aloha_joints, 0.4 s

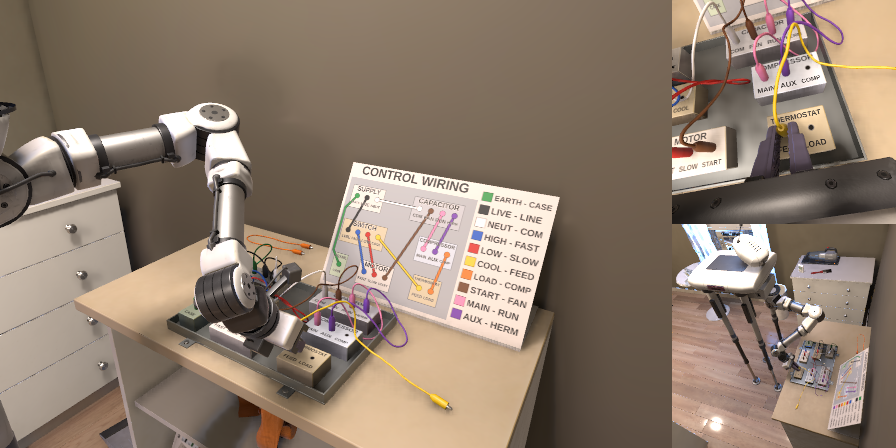R joints 12 97 115 127 -55 -98 -143, 501 -342 60, 64 0 -77, 0 -100 0, 11. Torso joints 674. Base. Camera -19 -752 560, 78 49 -39, 53 -85 1
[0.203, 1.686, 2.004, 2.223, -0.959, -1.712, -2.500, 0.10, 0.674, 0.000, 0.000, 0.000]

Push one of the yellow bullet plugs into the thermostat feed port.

[0.208, 1.658, 2.034, 2.202, -0.927, -1.698, -2.502, 0.00, 0.674, 0.000, 0.000, 0.000]
